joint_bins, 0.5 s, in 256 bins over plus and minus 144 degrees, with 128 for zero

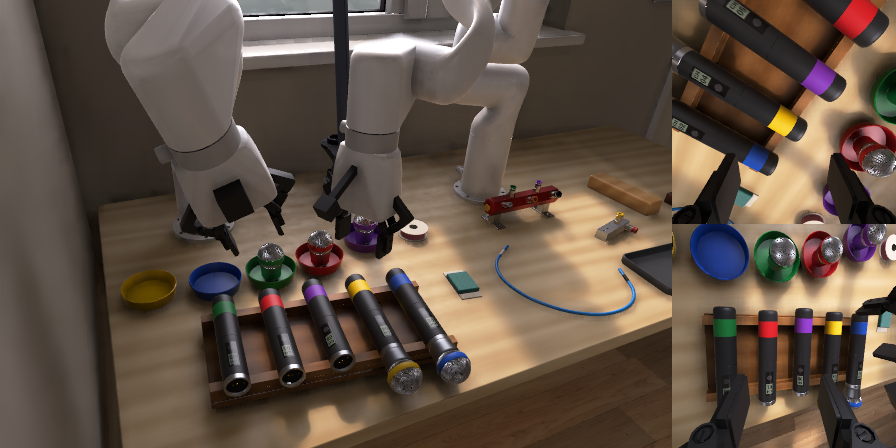R joints -83 -18 73 122 32 85 154, 437 -281 218, -25 32 -91, -2 94 34, 58. L joints 24 20 31 108 -14 53 5, 393 -104 152, 4 -3 -100, -84 -54 -2, 72. Camera 1023 -362 585, -81 27 -52, 30 95 4

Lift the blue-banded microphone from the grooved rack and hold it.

131 131 124 125 131 138 128 165 117 132 134 126 124 130 72 205
